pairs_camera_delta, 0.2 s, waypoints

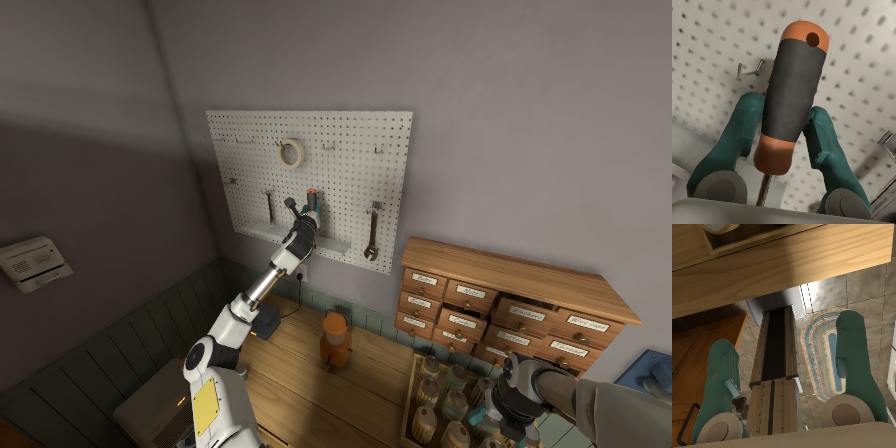R 350 446 491, 0 89 46, 90 19 -38, 72. L -79 -52 749, 12 -57 81, 97 -11 -22, 30. Camera 1027, 0 -89 -46

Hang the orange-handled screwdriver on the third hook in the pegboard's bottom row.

R: rotation rx=+0.1 ry=+0.0 rz=+0.0 | L: position x=-2 y=-2 z=+0 rotation rx=-1.6 ry=+0.7 rz=+0.9 grip=-30
